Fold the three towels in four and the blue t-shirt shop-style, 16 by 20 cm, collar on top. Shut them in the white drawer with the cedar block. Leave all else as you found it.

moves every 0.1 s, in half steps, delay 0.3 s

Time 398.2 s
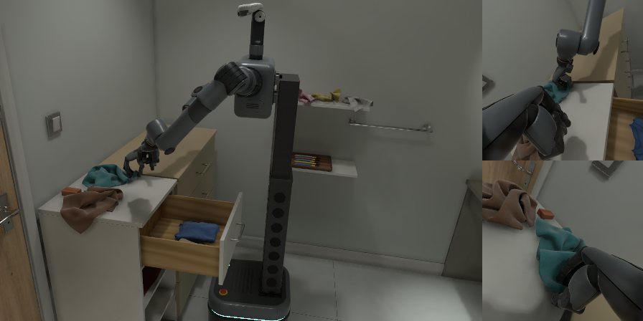C522 R382691657493600499401493486018t516524624i525559625m506558625r486558621e454612734 L415660608501600500565500424000t523456581i523453624m506456575r487460567e493558570

Rt500510499i499494499m500494499r500495500
R499508502t500510498i499494498m500495499r500495500
Rt501510498m500497499
Rt502517495i499491497m500495497
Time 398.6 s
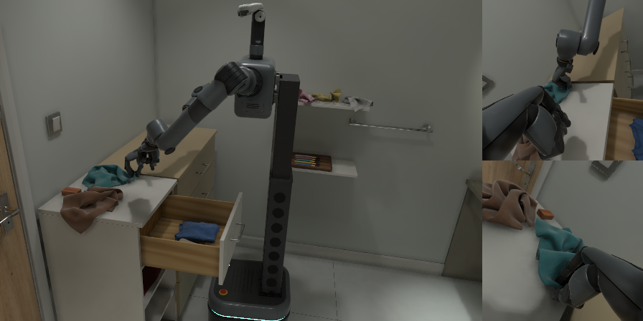C522 R382691657493600499401493486006t516530625i524553625m506552625r487552621e454612734 L415660608501600500565500424000t523456581i523453624m506456575r487460567e493558570

Rt503524492i499487495m500492496
Rt503526491i499486495
hold
hold
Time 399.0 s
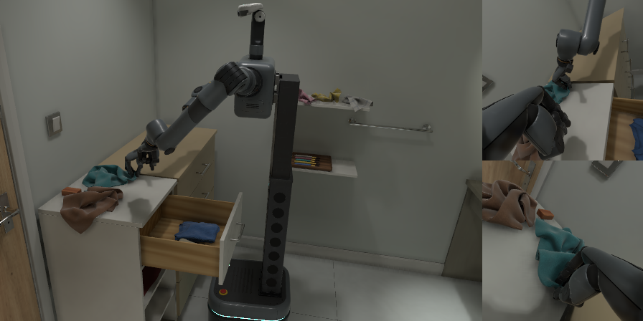C522 R381691657493600499401493486003t516532625i524552625m506551626r487547621e454612734 L415660608501600500565500424000t523456581i523453624m506456575r487460567e493558570

Rt503527491i499488495m500491496
hold
R499506504
Ri499487495
R499508502
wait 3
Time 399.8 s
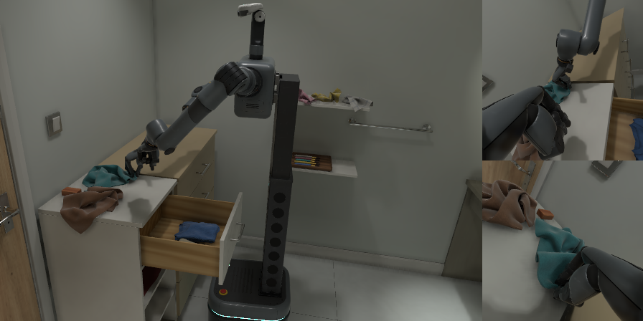C522 R381691657493600499401493486002t516532625i524549624m506551626r487548621e454612734 L414660608501600500565500424000t523456581i523453624m506456575r487460567e493558570

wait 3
R499506504
hold
R499508502
hold
hold
R506496508
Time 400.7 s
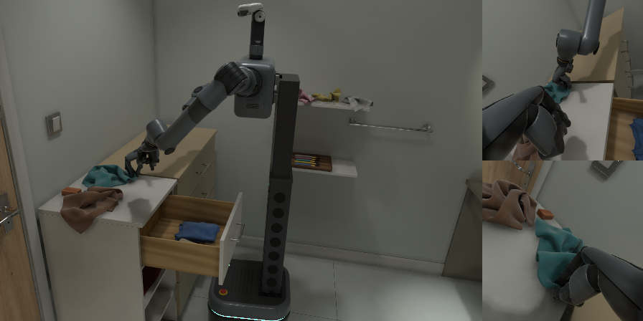C522 R381691657493600499401493486002t516532625i524550625m506551626r487548621e454612734 L415660608501600500565500424000t523456581i523453624m506456575r487460567e493558570

R512488516
R521482525498498499500
R531480535498498501500
R540482546
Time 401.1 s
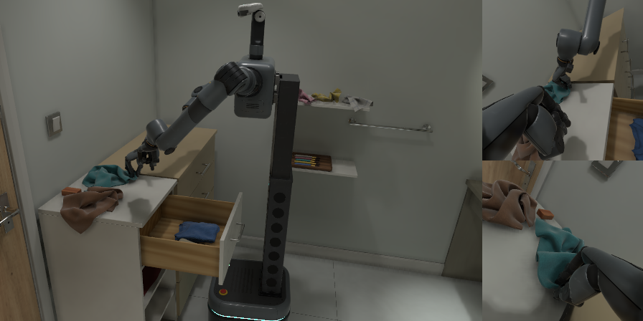C522 R382690658493600500401493486002t516532625i524550625m506551626r487548621e454612735 L414660608501600500565500424000t523456581i523453624m506456575r487460567e493558570

R545488551499500502500e498498575
R542494555501500504500e503498572
R539498558e509500567
R537500557499500502500m500490495e514500565
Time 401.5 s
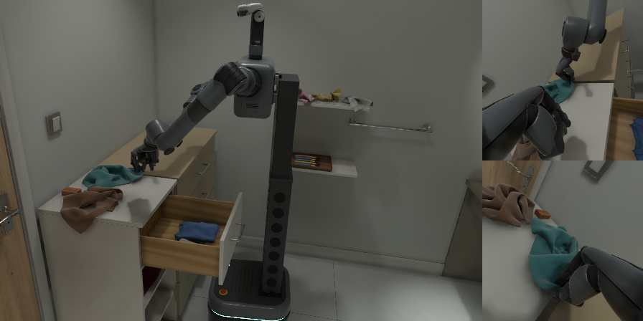C522 R388687665492600498401492486002t516532625i524550625m506551626r487548621e452612749 L414660608501600500565500424000t523456581i523453624m506456575r487460567e493558570

R534502559e514498563
R534502561e517496562
R532500560501500502500e518494558
R525500554
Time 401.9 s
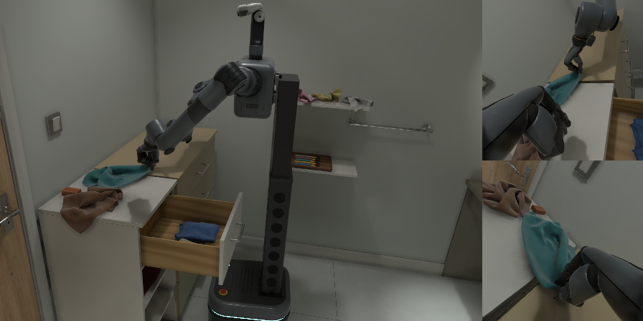C522 R397685677489599498402488486002t516532625i524550625m506551626r487548621e454612765 L414660608501600500565500424000t523456581i523453624m506456575r487460567e493558570

R521502546
R516500536500500500500
R511500526
R504502514
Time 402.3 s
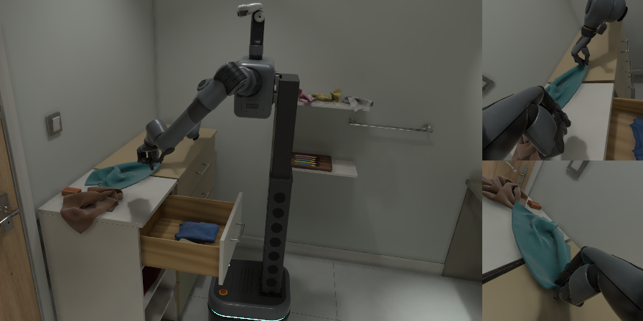C522 R403685690487599498402487486002t516532625i524550625m506551626r487548621e458611777 L414660608501600500565500424000t523456581i523453624m506456575r487460567e493558570

hold
R500500500
hold
hold
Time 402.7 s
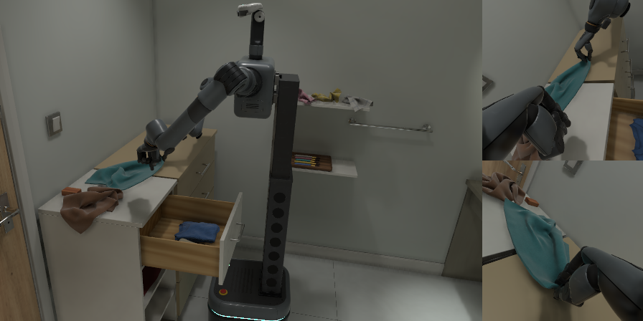C522 R406686696487599498402487486002t516532625i524550625m506551626r487548621e460610783 L414660608501600500565500424000t523456581i523453624m506456575r487460567e493558570

Li500499500
Lt500499506i501491502m500500503
Lt498507526i502476505m500498520r500501513
Lt496530541i504457503m500477541r500491537
Lt494553534i505450498m500445543r497456552
Lt496547516m500447527r495439540
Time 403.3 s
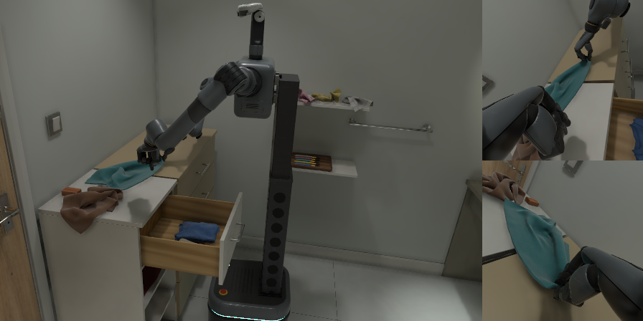C522 R406686696487599498402487486002t516532625i524550625m506551626r487548621e460610783 L414660608501600500565500424000t523456584i524449625m506456578r487460568e493558570

Lt498529501i502479495m500462508r496449516
Lt499512498m500482500r498474501
Lr499487498
hold
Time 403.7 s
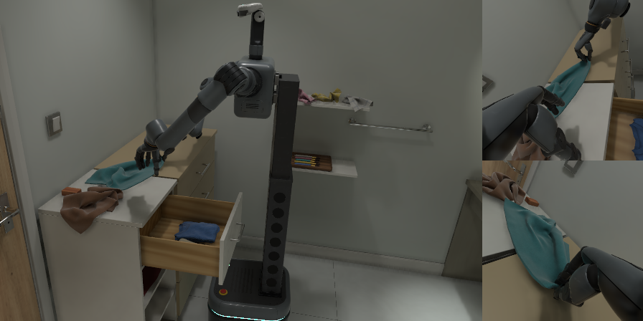C522 R405686696487599498402487486002t516532625i524550625m506551626r487548621e460610783 L414660608501600500565500424078t517501624i528401626m506411625r485424622e493558570

Lt500501500
hold
hold
hold
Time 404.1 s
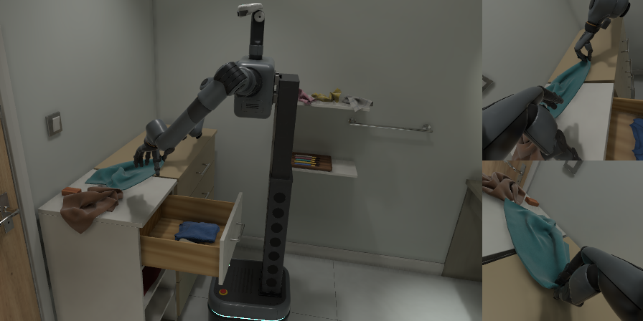C522 R406686696487599498402487486002t516532625i524550625m506551626r487548621e460610783 L414660608501600500565500424096t517513622i529394623m506393625r482393621e493558570

R501500509 L498502501t500498501i500503501m500503500r500503500
R504500520 L493506504500498500500t500492502i499508502m500508500r501508500
R505500533499500502500e509488526 L488510507501496502500t500489502i499511501m500512500r501511500
R504500541 L485512508t500487501i499512500m500512500r501510499
R506500548 L483512509501496502500i499510499m500512500r501510499
R507500550 L483512509i499511500m500512500r501511500
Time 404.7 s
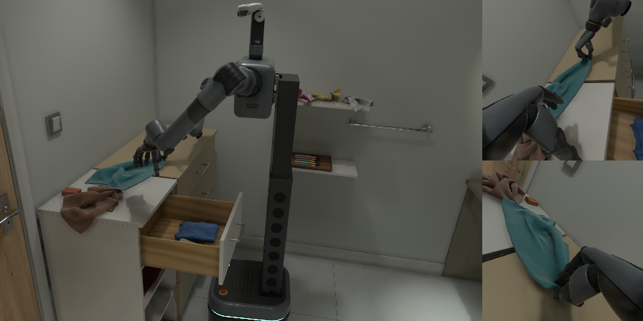C522 R406686698487599498402487486002t516532625i524550625m506551626r487548621e461610785 L414661608501600500565500424096t517511623i529397625m506397625r482397622e492558570

R507500550 L483514509501496502500i499512500m500512500r501512500
R507502550e520480536 L483514509501496502500t500497498i499506500m500505500r501511500
R507500546e518480531 L483512507501496502500t500491499i500505500m500505500r500505500
R505500539e517484526 L484510505501496502500t500489500m500503500r500503500
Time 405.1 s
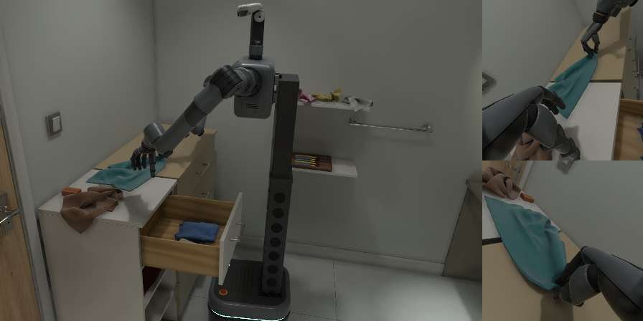C522 R407686706486599498402486486002t516532625i524550625m506551626r487548621e465607792 L410663609499600501567501426071t517498626i527411624m506410625r483409621e489561570

R504500528 L490508505t500498500i500503500m500502500
R502500521 L495506503500498500500t500493500i499506499m500504499
L498502501t500497500i500501500m500501500
R501500502 Lt500492500i500503500m500502500
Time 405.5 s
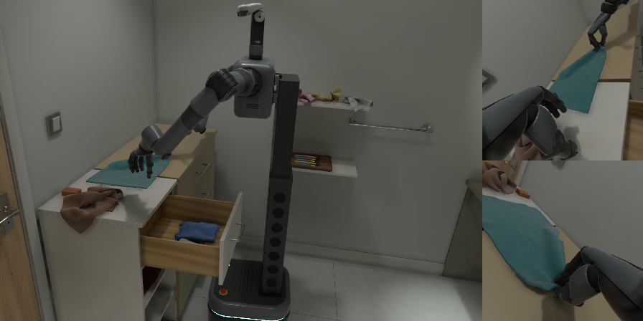C522 R408686717486599498402486486002t516532625i524550625m506551626r487548621e469603799 L406667611498600502569503428053t517490623i527420625m506420625r484420621e486564570

Lt500499500i500497500m500499500
L500500500i500498500m500499500
Lt500502500
L499500502
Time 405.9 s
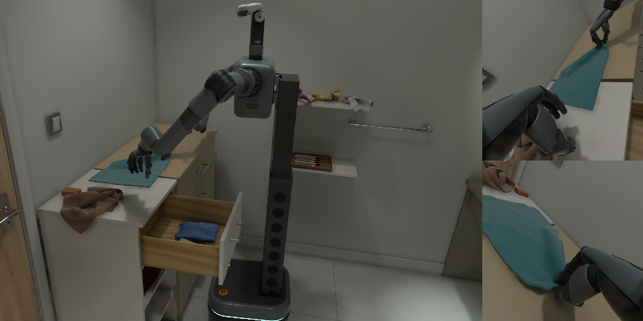C522 R409686720486599498402486486002t516532625i524550625m506551626r487548621e471602801 L405667612498600502570503428045t517484624i526424625m506422624r485421621e485565570

L500504513
L501508525502498501500
L498516539501496502500
L498522547501494502500
L496526553501494502500
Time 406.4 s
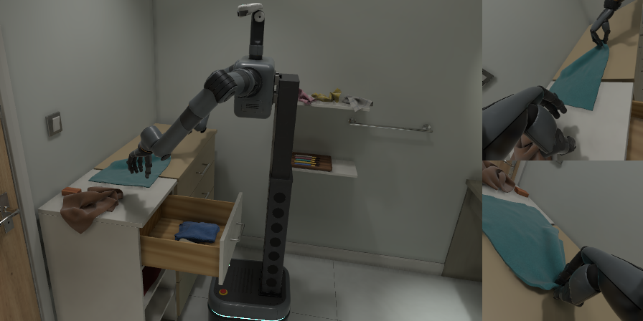C522 R409686720486599498402486486002t516532625i524550625m506551626r487548621e471602801 L405668613498600502570503428047t517485624i526422625m506422624r485421621e485565570

L496532553501494502500
L497536551501494502500
L497538549501494502500
L496540547501494502500
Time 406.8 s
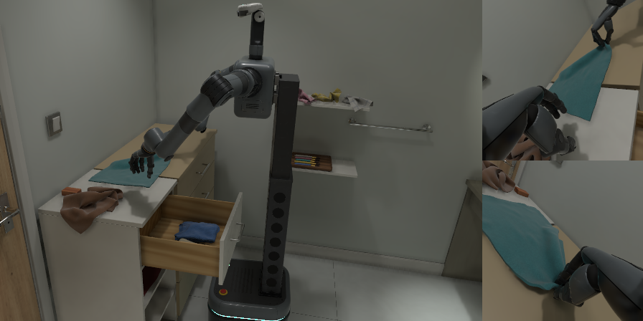C522 R409686720486599498402486486002t516532625i524550625m506551626r487548621e471602801 L404672622496600504572505431047t517485624i526422625m506422624r485421621e481569571

L495542544
L496542534500496500500
L497538524
L496532511
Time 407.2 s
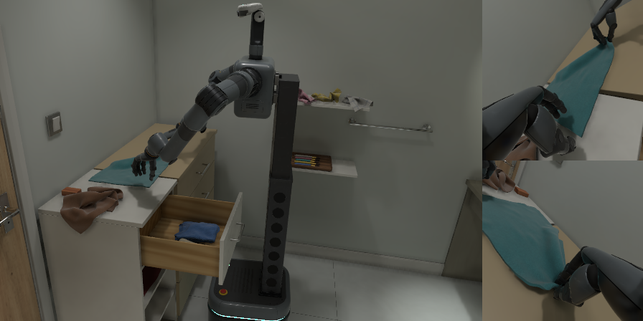C522 R409686720486599498402486486002t516532625i524550625m506551626r487548621e471602801 L404680632495600504575507434047t517485624i526422625m506422624r485421621e477579573

L499524504
L500512500
L502504499
hold
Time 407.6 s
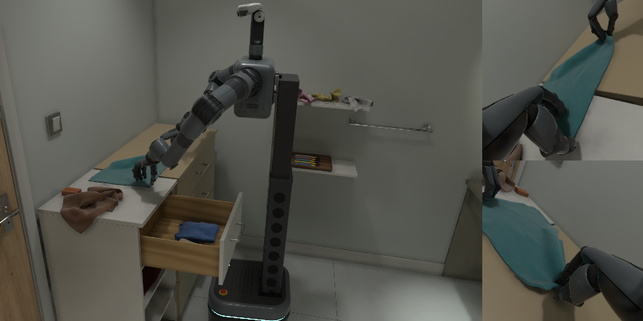C522 R409686720486599498402486486002t516532625i524550625m506551626r487548621e471602801 L402689639495600504577507436047t517485624i526422625m506422624r485421621e474587575

hold
hold
hold
L500502500
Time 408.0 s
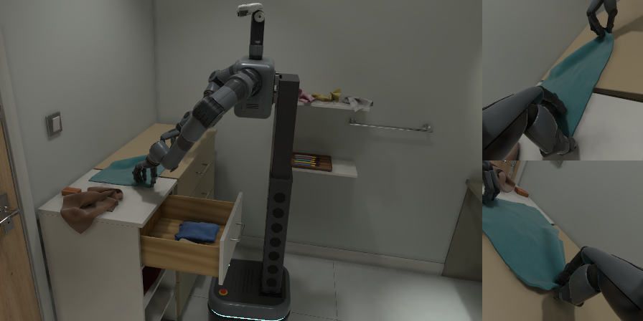C522 R409686720486599498402486486002t516532625i524550625m506551626r487548621e471602801 L403691639495600504577507436047t517485624i526422625m506421624r485421621e474589575

L500504500
L499506502
L499508502
L500508500
hold
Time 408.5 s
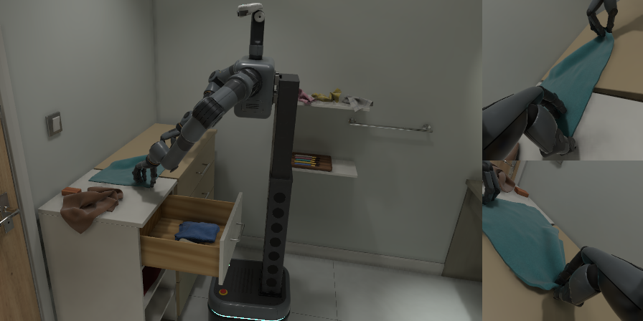C522 R409686720486599498402486486002t516532625i524550625m506551626r487548621e471602801 L403691639494600504577507436047t517485624i526422625m506421624r485421621e474590575

hold
hold
L500506500
hold
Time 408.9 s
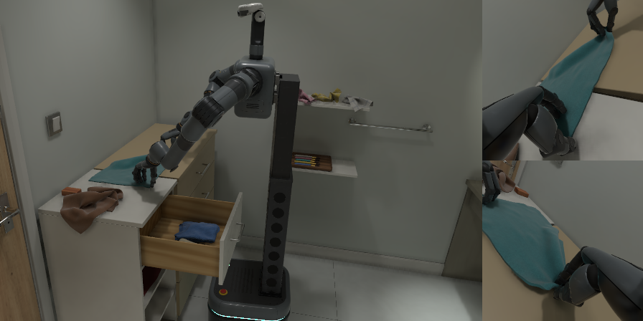C522 R409686720486599498402486486002t516532625i524550625m506551626r487548621e471602801 L402691639495600504577507436047t517485623i526422625m506421624r485421621e474589576

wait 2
Lt500495500i500505500m500505500r500505500
hold
Lm500505500r500505500
L500508500t500495500i500505500m500505500r500505500
Lm500505500r500505500
L499506502t500495500i500504500m500505500r500505500
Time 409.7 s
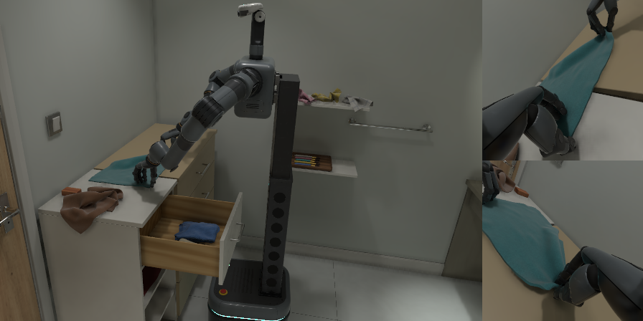C522 R409686720486599498402486486002t516532625i524550625m506551626r487548621e471602801 L403691639495600504577506436042t517484624i526426625m506426624r485425621e474589576

Lt500494500i500504500m500505500r500505500
Li500504500m500505500r500505500
Lt500493500i500505500m500505500r500505500
Lt500493500i500505500m500505500r500505500
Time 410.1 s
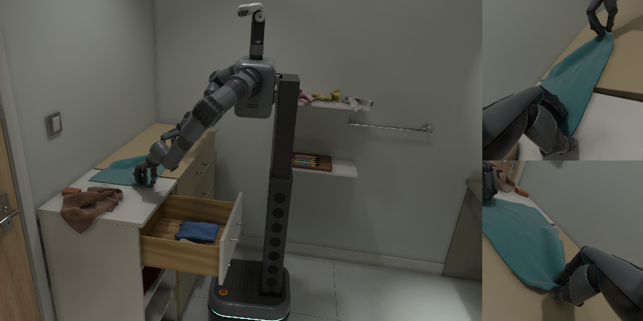C522 R409686720486599498402486486002t516532625i524550625m506551626r487548621e471602801 L403691639495600504577506436036t516483624i526430625m506431625r485431621e474589576

L498508501t501492500i500505500m500505500r500505500
Lt501492500i500505500m500506500r500505500
R498502501 Lt501491500i500505500m500506500r500505500
L500506500t501491499i499505500m500506499r500505500
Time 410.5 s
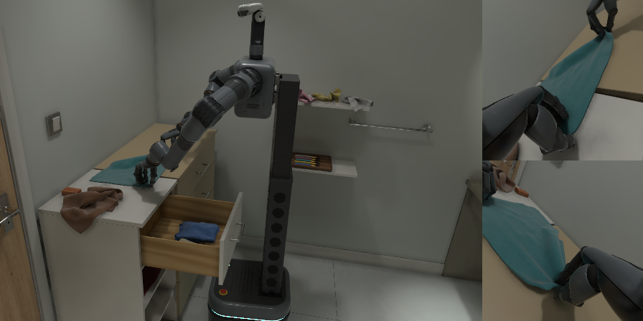C522 R409686720486599498402486486002t516532625i524550625m506551626r487548621e471602801 L403691639495600504577506436029t516480624i525435625m506436625r486437621e474589576

L500508500t500490499i499506500m500506499r500505500
Lt500491499i499506499m500506499r500505500
Li499507500m500505500r500505500
Lt500494500i499507500m500505500r500505500
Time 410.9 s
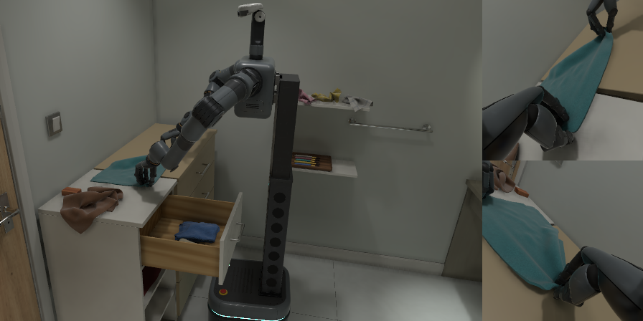C522 R409686720486599498402486486002t516532625i524550625m506551626r487548621e471602801 L403691639495600504577507436017t517475624i525440625m506442625r487443621e474589576

Lt500494500i499507499m500506500r500505500
Lt500494500i499506498m500507499
L503510497t500492500m500501499
Lt500495499i500501499m500503498
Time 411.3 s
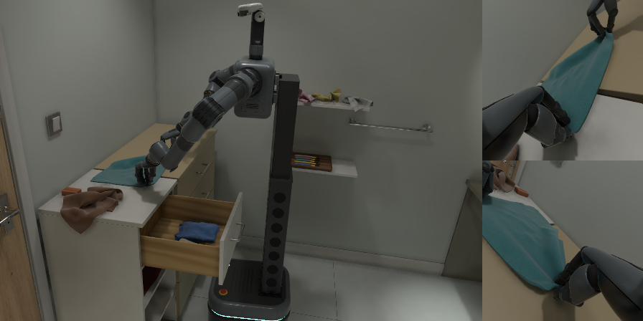C522 R409686720486599498402486486002t516532625i524550625m506551626r487548621e471602801 L402691639494600504576507436003t517467624i524447626m506446626r487449621e474590576

Lt501489496i500505498m500506497
Lt501482493i499510496m500509497
Lt502478491i499513495m500511496
Lm500509496
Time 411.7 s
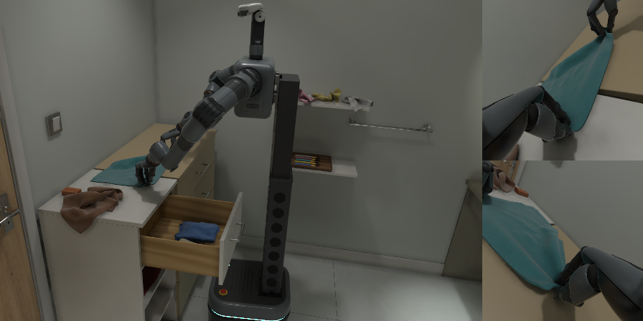C522 R409686720486599498402486486002t516532625i524550625m506551626r487548621e471602801 L402691639494600504576507436000t517463625i524450625m506447626r487452621e474590576

Li499512495
hold
hold
hold
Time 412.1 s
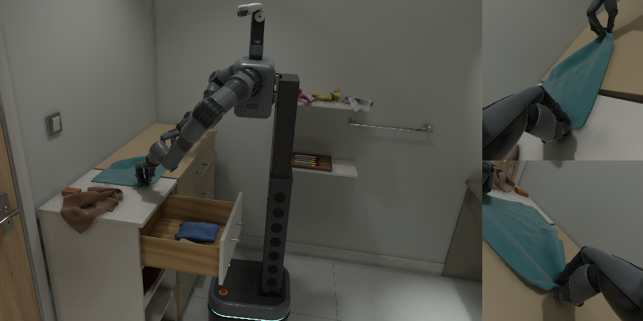C522 R409686720486599498402486486002t516532625i524550625m506551626r487548621e471602801 L402691640494600505576508436000t516457622i524451625m506451625r487452621e474590576

hold
hold
hold
hold
hold
hold
L504510495
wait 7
L502502494
L502494494
L501488496501498498500
L501484498
L500482500
L502482501
